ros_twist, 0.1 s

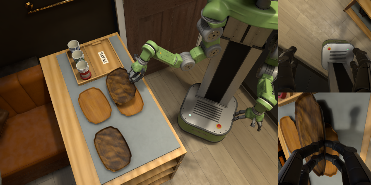R 391 -535 881, 36 -31 -88, -65 59 -47, 0, tips 18 -6 146, 18 6 144, -18 6 144, -18 -6 146. L 337 193 797, 0 0 -100, 0 -100 0, 126, tips 18 74 147, 18 -74 147, -18 -74 147, -18 74 147. Base. Camera 1093 -122 2048, -46 -24 -85, -43 90 -2

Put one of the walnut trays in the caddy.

right_twist: {linear: {x: -0.142, y: -0.182, z: -0.007}, angular: {x: -0.04, y: -0.03, z: 0.02}}
right_gripper: {position: 0.000}
right_thumb: {thumb_x: 0.000, thumb_y: 0.000, thumb_z: 0.000}
right_index: {index_x: 0.000, index_y: 0.000, index_z: 0.000}
right_middle: {middle_x: 0.000, middle_y: 0.000, middle_z: 0.000}
right_ring: {ring_x: 0.000, ring_y: 0.000, ring_z: 0.000}
left_twist: {linear: {x: 0.000, y: 0.000, z: 0.000}, angular: {x: 0.00, y: 0.00, z: 0.00}}
left_gripper: {position: 0.126}
left_thumb: {thumb_x: 0.000, thumb_y: 0.000, thumb_z: 0.000}
left_index: {index_x: 0.000, index_y: 0.000, index_z: 0.000}
left_middle: {middle_x: 0.000, middle_y: 0.000, middle_z: 0.000}
left_ring: {ring_x: 0.000, ring_y: 0.000, ring_z: 0.000}
cmd_vel: {linear: {x: 0.000, y: 0.000}, angular: {z: 0.00}}
